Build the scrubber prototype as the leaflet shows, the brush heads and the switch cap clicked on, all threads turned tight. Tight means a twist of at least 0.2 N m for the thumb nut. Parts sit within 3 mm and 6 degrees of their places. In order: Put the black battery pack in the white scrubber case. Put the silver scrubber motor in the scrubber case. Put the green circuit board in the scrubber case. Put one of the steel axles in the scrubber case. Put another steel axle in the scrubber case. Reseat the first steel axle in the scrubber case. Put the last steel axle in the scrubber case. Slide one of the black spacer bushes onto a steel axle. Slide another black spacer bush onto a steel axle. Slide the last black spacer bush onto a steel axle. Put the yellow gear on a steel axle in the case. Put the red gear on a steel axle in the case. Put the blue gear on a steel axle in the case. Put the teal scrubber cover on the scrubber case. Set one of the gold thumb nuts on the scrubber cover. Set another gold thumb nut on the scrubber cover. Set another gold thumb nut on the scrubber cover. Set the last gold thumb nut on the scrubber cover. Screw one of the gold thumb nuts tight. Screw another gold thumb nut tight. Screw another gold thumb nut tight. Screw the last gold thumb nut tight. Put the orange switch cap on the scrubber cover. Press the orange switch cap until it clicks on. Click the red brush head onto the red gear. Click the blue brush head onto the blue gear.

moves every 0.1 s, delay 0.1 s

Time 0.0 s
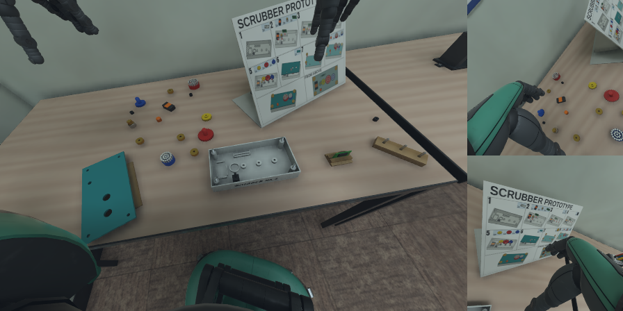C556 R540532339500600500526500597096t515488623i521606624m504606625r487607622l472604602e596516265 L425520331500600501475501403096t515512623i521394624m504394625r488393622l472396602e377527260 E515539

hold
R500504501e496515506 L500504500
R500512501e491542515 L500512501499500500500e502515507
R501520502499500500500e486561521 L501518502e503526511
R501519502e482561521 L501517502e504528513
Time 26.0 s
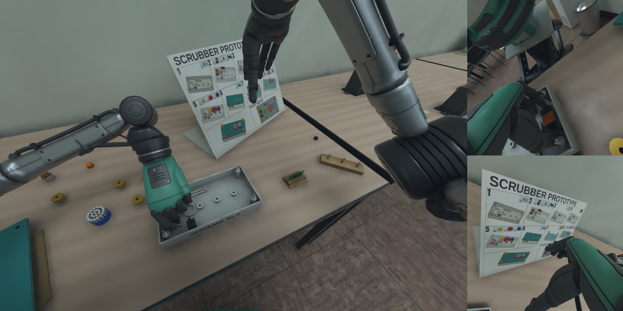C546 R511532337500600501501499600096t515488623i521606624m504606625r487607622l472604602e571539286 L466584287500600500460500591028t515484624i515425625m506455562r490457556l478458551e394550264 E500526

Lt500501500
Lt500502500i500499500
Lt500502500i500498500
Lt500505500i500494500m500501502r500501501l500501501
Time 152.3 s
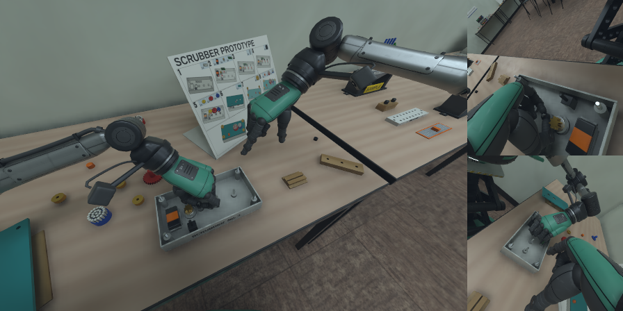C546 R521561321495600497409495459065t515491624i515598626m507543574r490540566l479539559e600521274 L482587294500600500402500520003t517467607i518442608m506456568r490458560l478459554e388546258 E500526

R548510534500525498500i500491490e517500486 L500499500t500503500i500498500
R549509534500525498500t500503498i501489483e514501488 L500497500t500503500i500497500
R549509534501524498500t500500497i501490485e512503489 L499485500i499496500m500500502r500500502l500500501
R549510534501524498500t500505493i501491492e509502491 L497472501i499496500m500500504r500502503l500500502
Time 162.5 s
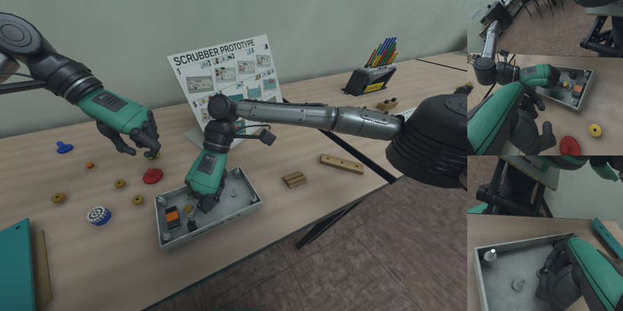C546 R489588298501600500458500409003t518533606i518558608m506543568r490541561l479540555e571531287 L451559309500600500402500520010t517471607i517435608m506457574r490460566l478461559e383536253 E500526

Rt500501500i500499500 L489503514500482500500t499507499i499492499
Rt500499500i500501500 L484504520500474500500
Rt500498500i500502500 L481505524500469500500i499497500
R500499500t500497500i500502499 L480505526500466500500
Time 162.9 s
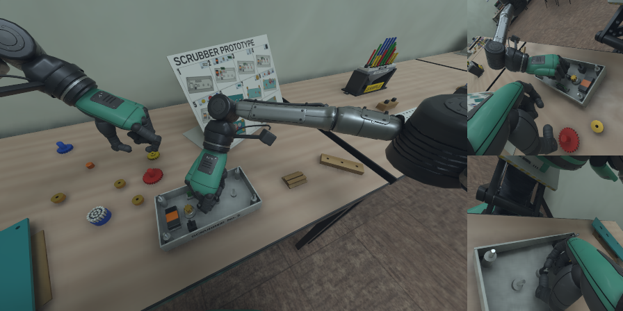C546 R489588298500600500458500409003t518533607i518559608m506543568r490541561l479540555e571531287 L448560314500600500400500498020t516477606i517428607m506457574r490460566l478461559e381535249 E500526

R500496500t500497500i500503500 L480505526501465500500
R500483500i499505500m500500502r500500501l500500501e502490499 L480505526501465501500
R500466499m500500504r500500502l500500502e502482499 L480506525500466501500
R497450497m500500505e500476499 L480505526500466500500
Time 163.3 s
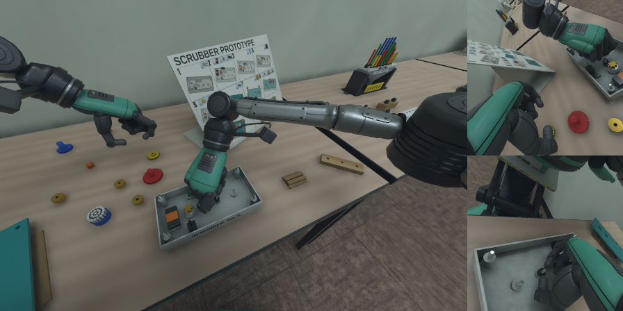C546 R489585298500600499458500409009t518529606i518562608m506543568r490541561l479540555e571529287 L439563325500600500413500450021t516478606i517427608m506457574r490460566l478461559e379535244 E500526

R493441492r500500502l500500502e496474499 L479505526501466500500e499496498
R487437488m500500502r500500502l500500502e491472498 L479505526501465501500
R484437484e487471497 L479505526501465501500
R482438482m500500501r499500502e485472496 L480506526500465501500
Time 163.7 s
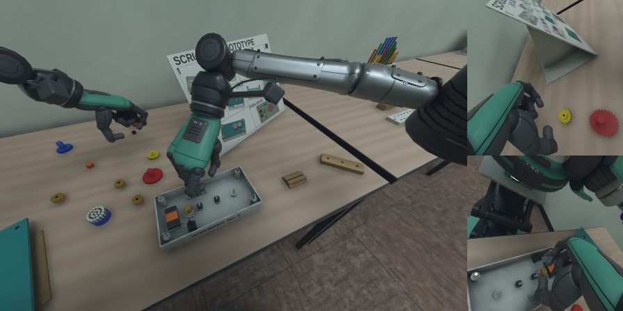C546 R487562295500600500458500409010t518529606i517565608m506543573r490541564l479540558e569518286 L430565336500600499448500415021t516478606i517427608m506457574r490460566l478461559e378533243 E500526

R482439482500500500500r500499501l500499501e482471495 L480505527501466501500
R482441483r500499501e480473494 L480506527501466501500
R483444483e479475494 L480505527500465501500
R487455486e482480493 L480506526500465501500
